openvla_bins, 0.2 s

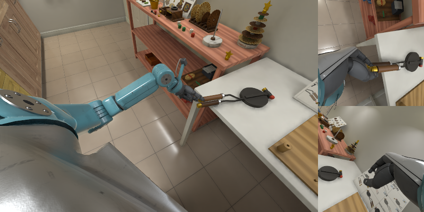R 524 -22 308, 21 17 96, 37 -93 8, 12, tips 15 28 124, 15 67 126, 6 44 74. L 184 -30 597, 91 42 5, 12 -14 -98, 8, tips 15 -31 124, 15 -62 125, 6 -45 63. Base. Head 38 52. Camera 521, 0 -61 -79

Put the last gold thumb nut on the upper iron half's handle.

128 128 128 128 128 128 33 128 128 128 128 128 128 128 128 128 128 128 128 128 128 128 0 129 124 126 128 132 126 128 128 128 128 128 128 128 128
